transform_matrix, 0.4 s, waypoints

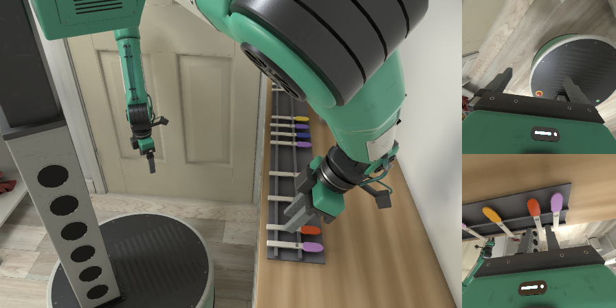R 257 -485 885, -37 27 -89, -58 -82 -1, 27. L 175 252 526, 0 0 -100, -2 -100 0, 110. Camera -77 -839 1412, 39 68 -62, 88 -48 1
right matrix: 0.729 -0.575 -0.370 0.257 -0.507 -0.818 0.272 -0.485 -0.460 -0.011 -0.888 0.885; gripper: 0.027
left matrix: 1.000 -0.015 0.001 0.175 -0.015 -1.000 0.001 0.252 0.001 -0.001 -1.000 0.526; gripper: 0.110

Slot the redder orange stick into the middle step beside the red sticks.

right matrix: 0.733 -0.568 -0.374 0.258 -0.500 -0.823 0.270 -0.483 -0.461 -0.011 -0.887 0.862
left matrix: 1.000 -0.013 0.001 0.175 -0.013 -1.000 -0.001 0.252 0.001 0.001 -1.000 0.526
